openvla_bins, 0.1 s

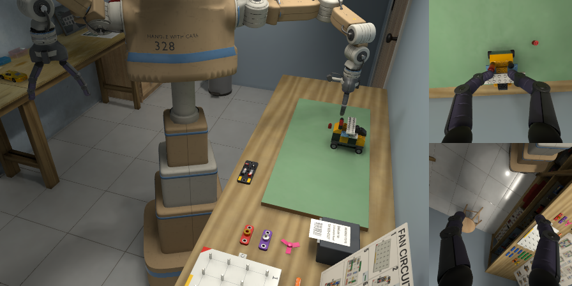R -433 -139 1008, 0 82 57, 99 -9 13, 126, tips 0 -74 146, 0 74 147. L 512 -132 1440, -1 82 57, 37 -53 77, 25, tips 0 21 146, 0 -21 146. Base. Camera 892, 0 -82 -57

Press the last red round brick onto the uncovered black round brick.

128 128 128 128 128 128 255 128 128 128 128 128 128 129 119 146 128 131 130 51 128 128 128 128 128 128 128 128 128
